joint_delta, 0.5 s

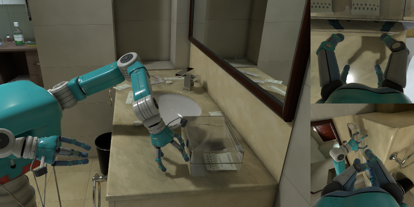R joints 79 33 -43 123 42 -65 -84, 474 70 139, 53 78 -34, -78 28 -56, 0, tips 0 20 111, 18 0 131, 0 25 131, -18 0 131. L joints 120 67 -107 93 -92 76 47, 603 346 38, 32 30 -90, 95 -9 31, 106, tips 0 59 123, 59 0 123, 0 -60 123, -60 0 123. Torso joints 203. Camera 1040 -292 583, -58 71 -40, 78 63 0

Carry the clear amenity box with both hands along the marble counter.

Rt500501499i500500500m500495499r500500500 L468496504387508485411501t500501500i500500500m500500501r500500500
